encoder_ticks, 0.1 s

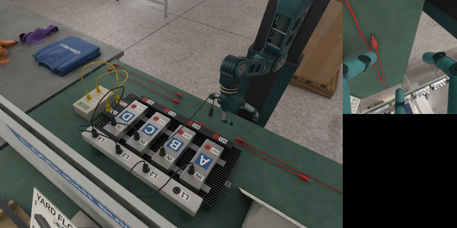R joints 18 -12 124 11 -103 -158, 257 18 126, -36 49 -79, -73 38 57, 87, tips 0 -53 152, 45 26 153, -45 26 153. Torso joints 811. Base. Camera 911 99 769, -56 -37 -74, -57 82 3
2255,1912,3457,2174,871,253,87,0,-53,152,45,26,153,-45,26,153,811,0,0,2048

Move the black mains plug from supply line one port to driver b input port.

2255,1911,3458,2173,872,254,88,0,-53,152,45,26,153,-45,26,153,811,0,0,2048
